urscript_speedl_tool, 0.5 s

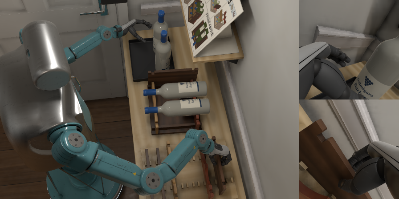R 296 1571 511, 6 94 -34, 99 -2 12, 16, tips 15 32 124, 23 63 125, 6 63 125. L -17 1549 1190, 88 41 -25, -28 0 -96, 87, tips 15 4 124, 21 -98 126, 4 -98 125. Base. Camera 1671, 0 89 46, 100 0 0

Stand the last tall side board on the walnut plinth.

speedl(in_tool([0.003, 0.000, 0.007, 0.00, 0.00, 0.00]), a=5) # right
rq_move(255) # right
set_thumb([-0.001, 0.004, 0.000]) # right
set_index([0.000, -0.010, 0.000]) # right
set_middle([0.000, -0.009, 0.000]) # right
speedl(in_tool([0.000, 0.000, 0.000, 0.00, 0.00, 0.00]), a=5) # left
rq_move(22) # left
set_thumb([0.000, 0.000, 0.000]) # left
set_index([0.000, 0.000, 0.000]) # left
set_middle([0.000, 0.000, 0.000]) # left
set_base([0.000, 0.000, 0.000])
